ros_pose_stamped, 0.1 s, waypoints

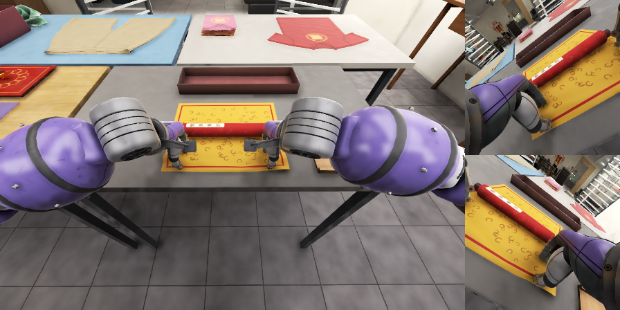R 482 -93 15, 0 0 -100, 100 0 0, 34, tips 15 22 124, 21 72 126, 4 70 125, -13 71 122. L 481 131 15, 1 0 -100, -100 -1 -1, 34, tips 15 -22 124, 21 -71 125, 4 -71 125, -12 -71 122. Base. Camera 190 0 390, 62 0 -79, 0 -100 0
right_pose: {position: {x: 0.4817, y: -0.0926, z: 0.0149}, orientation: {x: -0.706, y: -0.708, z: -0.002, w: 0.000}}
right_gripper: {position: 0.0337}
right_thumb: {thumb_x: 0.0150, thumb_y: 0.0223, thumb_z: 0.1244}
right_index: {index_x: 0.0208, index_y: 0.0721, index_z: 0.1256}
right_middle: {middle_x: 0.0037, middle_y: 0.0699, middle_z: 0.1251}
right_ring: {ring_x: -0.0127, ring_y: 0.0707, ring_z: 0.1218}
left_pose: {position: {x: 0.4808, y: 0.1305, z: 0.0146}, orientation: {x: -0.711, y: 0.703, z: -0.003, w: 0.001}}
left_gripper: {position: 0.0339}
left_thumb: {thumb_x: 0.0151, thumb_y: -0.0219, thumb_z: 0.1241}
left_index: {index_x: 0.0207, index_y: -0.0711, index_z: 0.1254}
left_middle: {middle_x: 0.0042, middle_y: -0.0706, middle_z: 0.1251}
left_ring: {ring_x: -0.0123, ring_y: -0.0709, ring_z: 0.1217}
base: {forward: 0.0000, left: 0.0000, turn_left: 0.000}

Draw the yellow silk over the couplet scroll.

right_pose: {position: {x: 0.4860, y: -0.0928, z: 0.0119}, orientation: {x: -0.706, y: -0.709, z: 0.001, w: 0.001}}
right_gripper: {position: 0.0230}
right_thumb: {thumb_x: 0.0150, thumb_y: 0.0272, thumb_z: 0.1244}
right_index: {index_x: 0.0208, index_y: 0.0648, index_z: 0.1256}
right_middle: {middle_x: 0.0037, middle_y: 0.0639, middle_z: 0.1251}
right_ring: {ring_x: -0.0127, ring_y: 0.0635, ring_z: 0.1218}
left_pose: {position: {x: 0.4849, y: 0.1305, z: 0.0126}, orientation: {x: -0.707, y: 0.707, z: 0.000, w: 0.000}}
left_gripper: {position: 0.0246}
left_thumb: {thumb_x: 0.0151, thumb_y: -0.0262, thumb_z: 0.1241}
left_index: {index_x: 0.0207, index_y: -0.0650, index_z: 0.1254}
left_middle: {middle_x: 0.0042, middle_y: -0.0645, middle_z: 0.1251}
left_ring: {ring_x: -0.0123, ring_y: -0.0647, ring_z: 0.1217}
base: {forward: 0.0001, left: -0.0002, turn_left: 0.000}
